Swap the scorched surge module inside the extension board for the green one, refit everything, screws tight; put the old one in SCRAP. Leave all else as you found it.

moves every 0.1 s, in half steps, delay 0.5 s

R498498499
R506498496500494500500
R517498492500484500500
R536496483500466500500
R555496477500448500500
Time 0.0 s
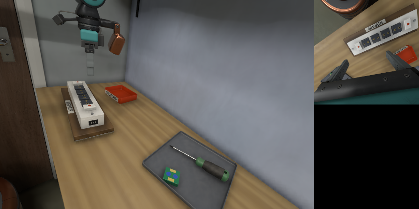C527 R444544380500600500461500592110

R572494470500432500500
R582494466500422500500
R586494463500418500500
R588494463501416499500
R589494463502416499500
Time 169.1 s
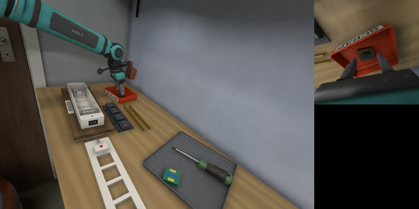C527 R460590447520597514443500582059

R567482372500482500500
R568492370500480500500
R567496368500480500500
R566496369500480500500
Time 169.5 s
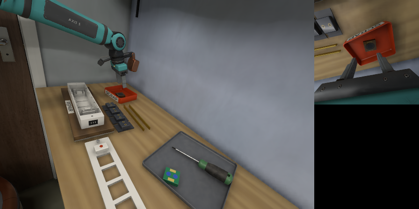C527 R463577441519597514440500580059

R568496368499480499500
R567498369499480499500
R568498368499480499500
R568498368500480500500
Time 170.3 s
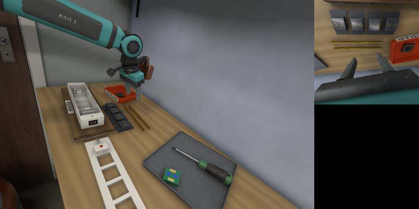C527 R485574400516597519424500565059

R565498370499480498500
R565498370499480498500
R565498369499480498500
R568496370500480500500
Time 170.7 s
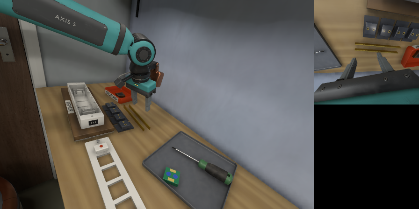C527 R497574379513597521417499556059

R568500369498480501500
R567502371498480501500
R565508373497482499500
R558526386499484498500
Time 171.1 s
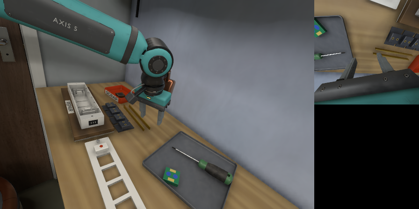C527 R508574358512597522412500547059

R547544403499486498500
R531556436
R516554465
R505536490498498501500
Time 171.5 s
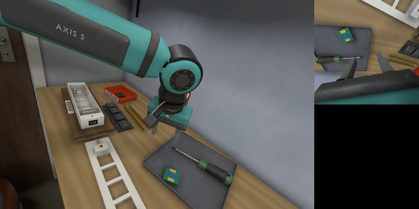C527 R519574336509597523407500536059

R499516498
hold
hold
hold
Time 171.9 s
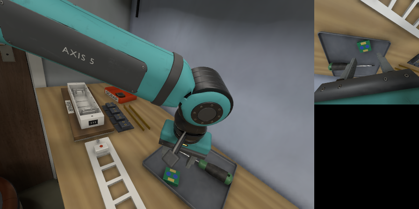C527 R527582321507597524404500529059

hold
hold
R497498503
hold
hold
R497496503
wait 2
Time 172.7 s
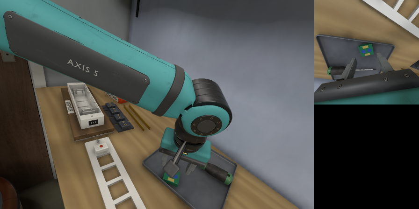C527 R527585320507597523404500528059

hold
hold
hold
R498516501
R498536501
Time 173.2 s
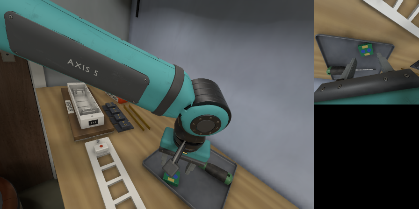C527 R527585321507597523404500529059

R498550499
R498548501
R496536501
R496526501
R496516501
hold
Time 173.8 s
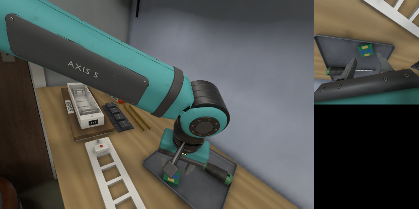C527 R527587321507597523404500528059

hold
hold
R498496501500500500460
R498496501500500500460
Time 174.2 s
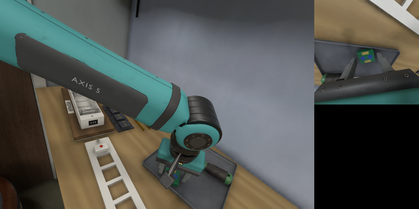C527 R527595321507597523404500528059

R498496501500500500460
R498496501500500500490
R498496501500500500490
R498498501500500500490
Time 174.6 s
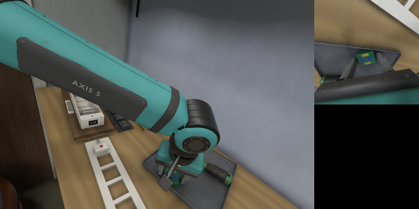C527 R527596321507597523404500528059

hold
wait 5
R498490501
R498482501
R498466501
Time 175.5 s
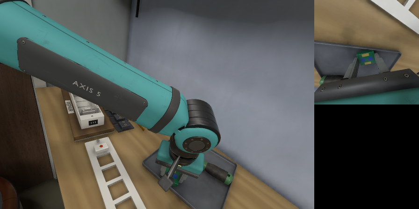C527 R527596321507597523404500528045

R496448501
R491424505
R483406511499502498500
R459400531499508498500
R432410552499512498500
R407436571500518500500
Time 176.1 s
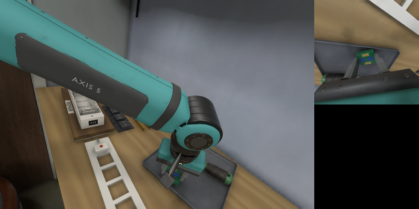C527 R527593321507597523404500528045

R392464582500520500500
R386484586502522499500
R383494589502522499500
R381496588502522499500
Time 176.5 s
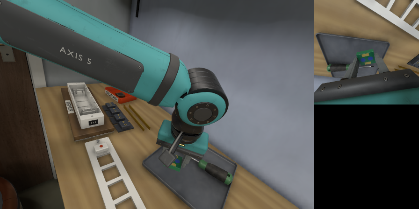C527 R525581322507597523404500530045

R383498589501522502500
R383498587501522502500
R384498587501524502500
R383496588500524500500
